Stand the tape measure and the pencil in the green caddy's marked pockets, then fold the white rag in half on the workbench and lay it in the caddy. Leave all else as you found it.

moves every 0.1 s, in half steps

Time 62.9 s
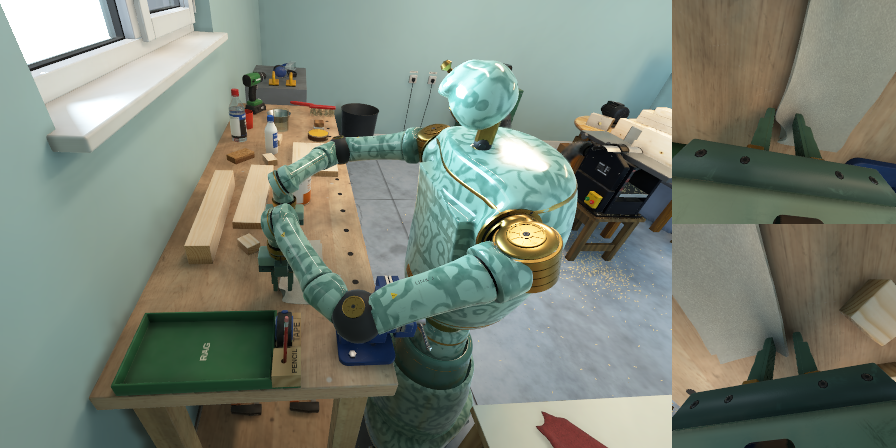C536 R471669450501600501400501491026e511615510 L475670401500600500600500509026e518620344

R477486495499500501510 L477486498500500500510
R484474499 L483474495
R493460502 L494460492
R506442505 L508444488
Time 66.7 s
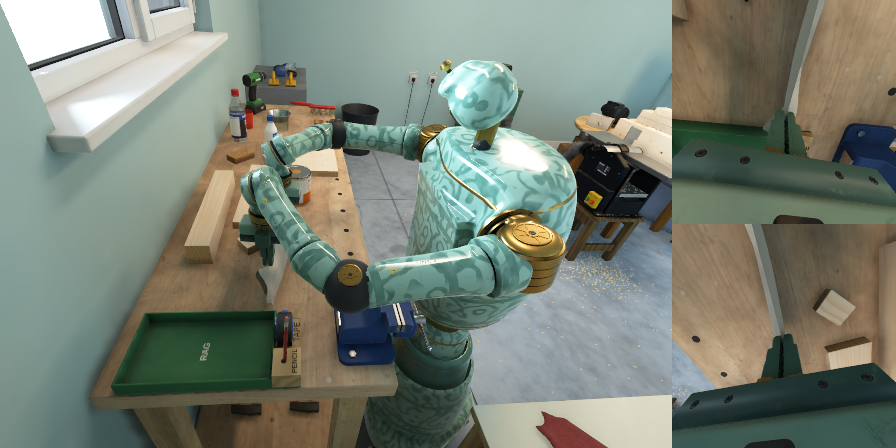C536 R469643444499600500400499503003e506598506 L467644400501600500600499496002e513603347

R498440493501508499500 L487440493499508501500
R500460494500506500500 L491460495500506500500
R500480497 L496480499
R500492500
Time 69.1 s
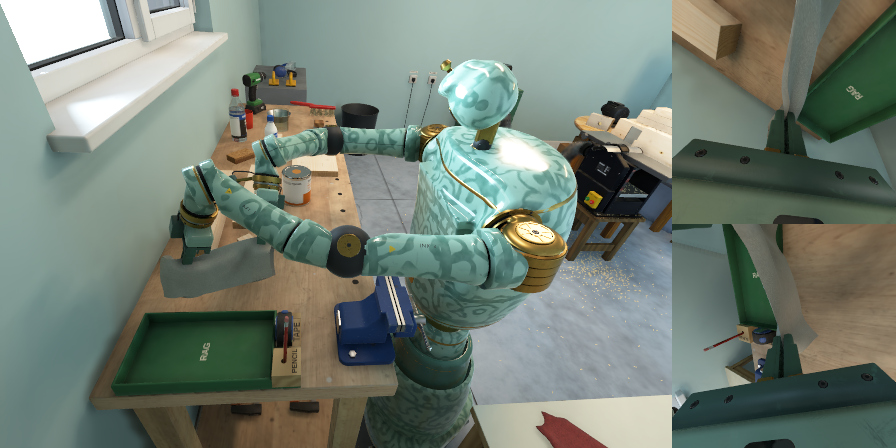C536 R463632402495582442477555580003e503601494 L425632383464593503540518410002e512595358

R495498438474536475500 L473498488488534516500
R498498435475536474500 L478498485488534516500
R500500432476532475500 L482498481486532515500
R505500433481526479500 L491500475488526513500
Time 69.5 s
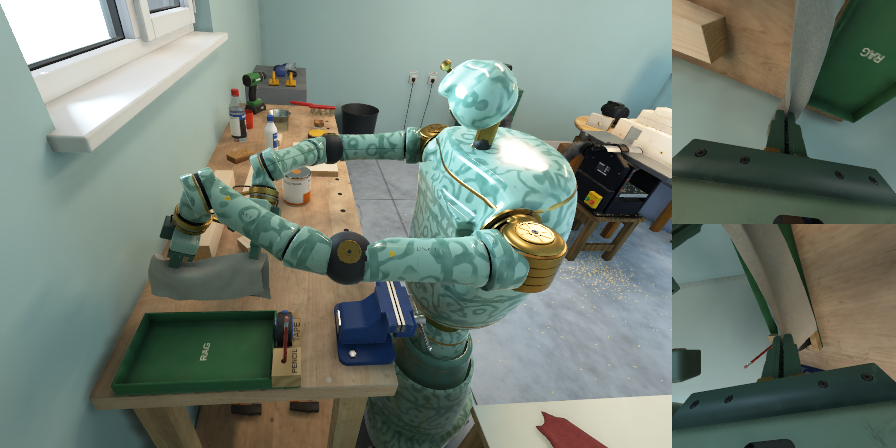C536 R462632388494571430509570571003e502605487 L420632380455589504515512402002e512597355

R508504439484518485500 L499504469490518510500
R510522452491510492500 L503522470495510506500
R509542464496502499500 L502538474499504501500
R507550471500498503500 L502548474499502499500
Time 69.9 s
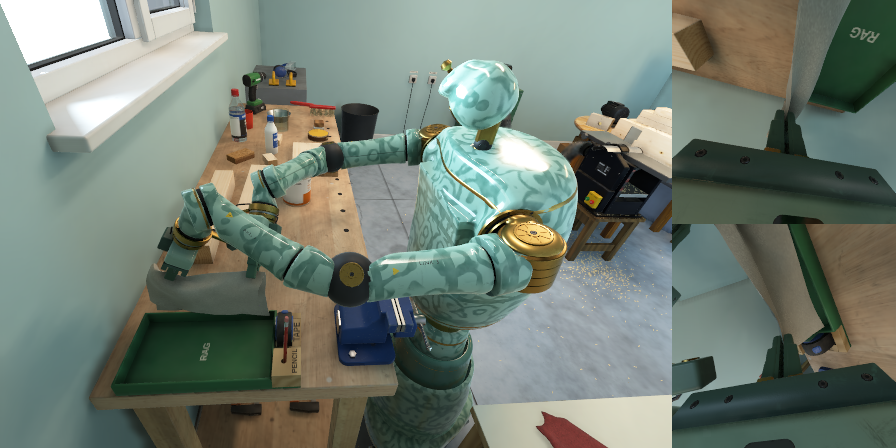C536 R463637377492567426520574564003e503610480 L420636374452587504505508400002e513603347

R507548471502494507500 L502546469497500497500
R510540463503494508500 L503540459498498496500
R510534457503492508500 L505534450498498496500
R508530456503492508500 L505534447498498496500
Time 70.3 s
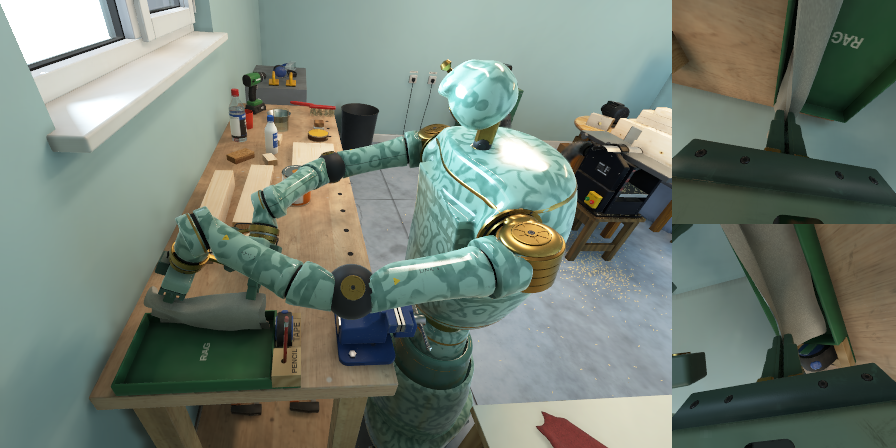C536 R463646370491567426514574566003e504614473 L421645365455589503505506400002e515606344

R508530459503492508500 L502534450498498496500
R508532459503492508500 L504534452498498496500
R510534460503492508500 L505534453497498497500
R509534461503492508500 L504536452497496497500
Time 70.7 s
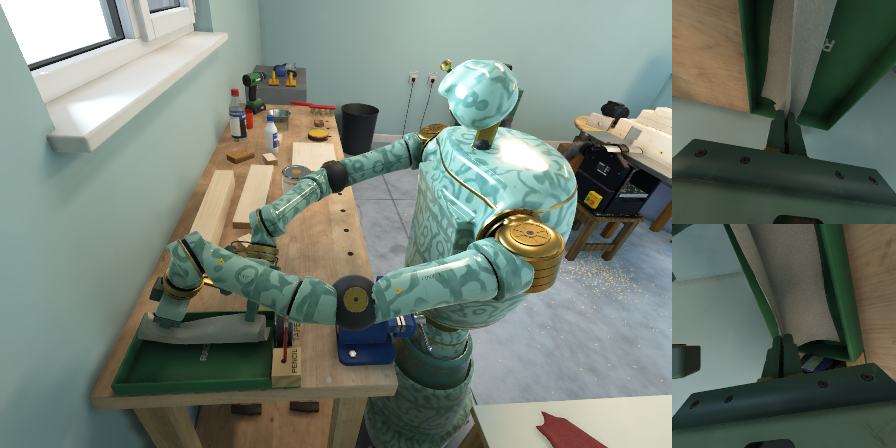C536 R464653361491568427507573568003e506616463 L422653355458591501506504400002e516609340

R509532461503492508500 L504538452497496494500
R509532461505492510500 L503540456497498494500
R507532463505492510500 L503538459498498496500
R507528469503494508500 L503534462497498497500
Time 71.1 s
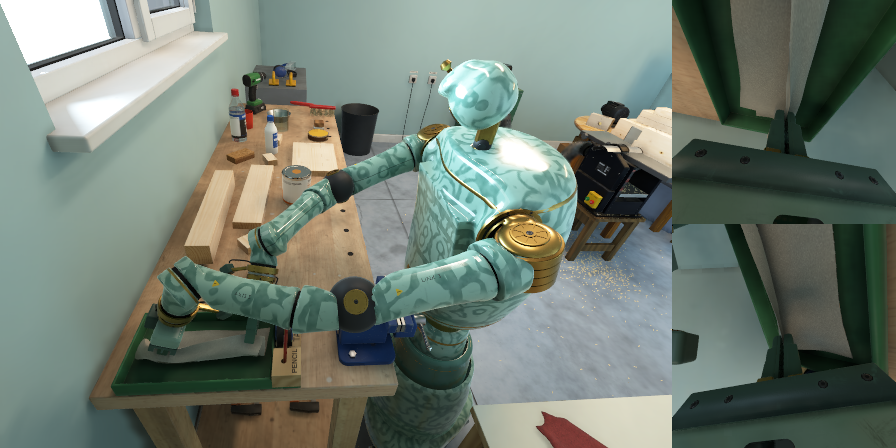C536 R465660353491569429499572570003e510618452 L422661345462592499508502400002e516609341

R508522474502494507514 L502528469497498497515
R507512487 L502514483
hold
hold
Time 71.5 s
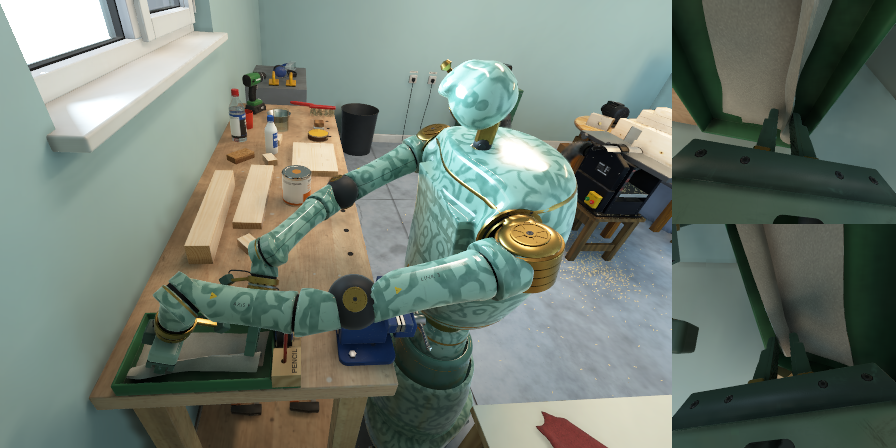C536 R465663349491570429496571570017e512619448 L423665341463593498508501400017e516609342

R500496503 L501494501
R503484508 L504482501
R503472514 L510468501
R505466518 L513458501
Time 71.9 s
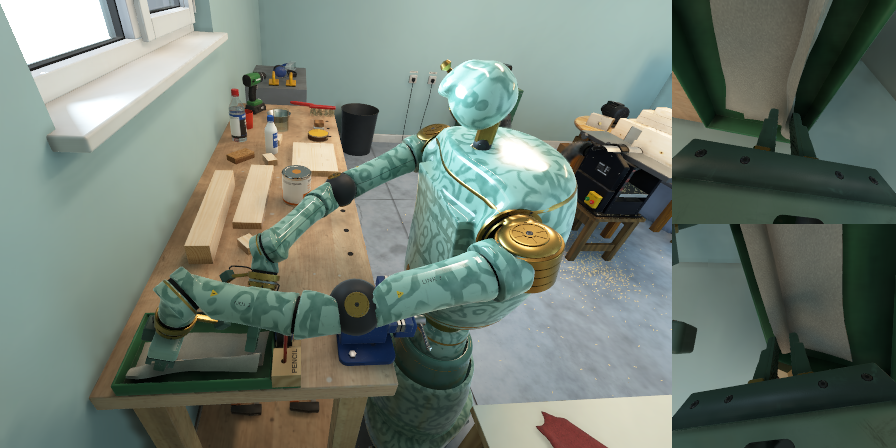C536 R466660351491570429496571570017e510618451 L424662341463593497508501400017e516610339

R505466521501498501519 L513456504501498499519
R504466525503498500500e481480532 L510454507e503486479
R505466530503498500500 L513452509501496499500e502482480
R511460541507494501500 L518440519504490496500
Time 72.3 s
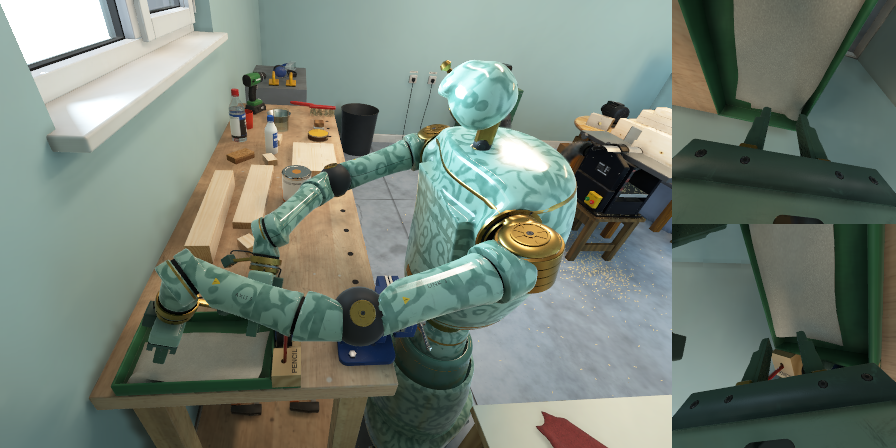C536 R466653356491571430495570571036e507614458 L426652342463593497510501401036e517608333

R516454553510492501500 L522426529505484494500
R518450566511490502500 L525420537507480493500
R518448572514488502500 L524422539507480493500
R520448573514488502500 L520438532505486494500
